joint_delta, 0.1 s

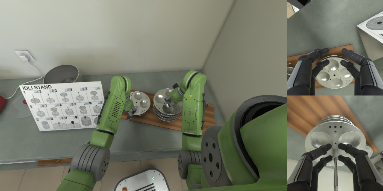R joints 25 -29 59 89 143 132 8, 442 -313 156, 29 7 -96, -24 97 0, 15, tips 18 -16 146, 18 15 146, -18 15 146, -18 -15 146. L joints -32 2 55 43 134 128 30, 479 -46 99, -2 2 -100, 71 71 0, 31, tips 18 24 146, 18 -23 146, -18 -23 147, -18 23 147. Torso joints 773. Base. Camera 101 -25 808, 54 -18 -82, -32 -95 0

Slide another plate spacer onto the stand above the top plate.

R501499503500498504497513t500494500i500507500m500504498r500496498 L500500500500500500500479t500493498i500510497m500510497r500489497 B500500500
